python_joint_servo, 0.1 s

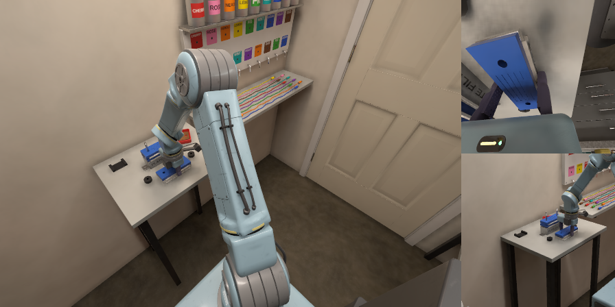R joints 26 36 19 112 -29 40 -95, 522 -99 23, 0 0 -100, -100 0 0, 57. Torso joints 463. Base. Camera -1 127 635, 52 -50 -69, -70 -72 0
arm.servo_j([0.452, 0.632, 0.324, 1.956, -0.509, 0.702, -1.666])
arm.gripper.move(0.057)
torso.move(0.463)
base.move(0.000, 0.000, 0.000)

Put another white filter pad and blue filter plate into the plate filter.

arm.servo_j([0.461, 0.610, 0.335, 1.951, -0.506, 0.732, -1.684])
arm.gripper.move(0.054)
